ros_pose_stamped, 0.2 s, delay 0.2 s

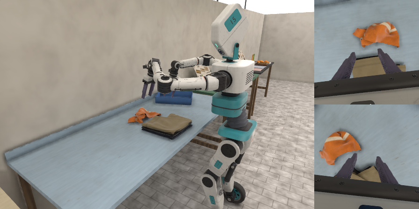R 545 7 976, 17 15 -97, -70 -68 -22, 60. L 574 257 1034, 31 0 -95, 1 -100 0, 70. Base. Camera -352 1382 1486, 56 -76 -34, -81 -59 -1
right_pose: {position: {x: 0.5445, y: 0.0069, z: 0.9761}, orientation: {x: -0.916, y: 0.386, z: -0.048, w: 0.102}}
right_gripper: {position: 0.0598}
left_pose: {position: {x: 0.5741, y: 0.2567, z: 1.0339}, orientation: {x: -0.987, y: -0.003, z: -0.158, w: 0.002}}
left_gripper: {position: 0.0701}
base: {forward: 0.0000, left: 0.0000, turn_left: 0.000}

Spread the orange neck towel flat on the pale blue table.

right_pose: {position: {x: 0.5572, y: 0.0257, z: 0.9475}, orientation: {x: -0.851, y: 0.507, z: -0.009, w: 0.133}}
left_pose: {position: {x: 0.5739, y: 0.2567, z: 1.0340}, orientation: {x: -0.987, y: -0.003, z: -0.158, w: 0.002}}
base: {forward: -0.0003, left: 0.0000, turn_left: 0.001}
